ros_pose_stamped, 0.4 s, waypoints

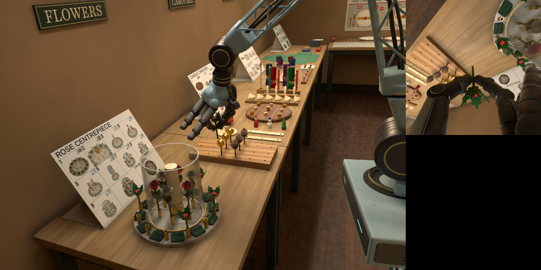R 589 -210 256, 18 -23 -96, 77 64 0, 2, tips 0 -14 176, 30 116 164, 0 12 178, -30 117 164. Camera 377 817 692, 23 -88 -41, -97 -22 -7
pose: {position: {x: 0.5889, y: -0.2099, z: 0.2563}, orientation: {x: 0.419, y: 0.896, z: -0.065, w: 0.134}}
gripper: {position: 0.0021}
thumb: {thumb_x: 0.0000, thumb_y: -0.0137, thumb_z: 0.1761}
index: {index_x: 0.0303, index_y: 0.1161, index_z: 0.1644}
middle: {middle_x: 0.0000, middle_y: 0.0117, middle_z: 0.1785}
ring: {ring_x: -0.0303, ring_y: 0.1166, ring_z: 0.1640}

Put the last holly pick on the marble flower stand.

pose: {position: {x: 0.6540, y: -0.0867, z: 0.3163}, orientation: {x: 0.547, y: 0.824, z: -0.081, w: 0.123}}
gripper: {position: 0.0000}
thumb: {thumb_x: 0.0000, thumb_y: -0.0116, thumb_z: 0.1756}
index: {index_x: 0.0303, index_y: 0.1193, index_z: 0.1616}
middle: {middle_x: 0.0000, middle_y: 0.0082, middle_z: 0.1771}
ring: {ring_x: -0.0303, ring_y: 0.1195, ring_z: 0.1616}
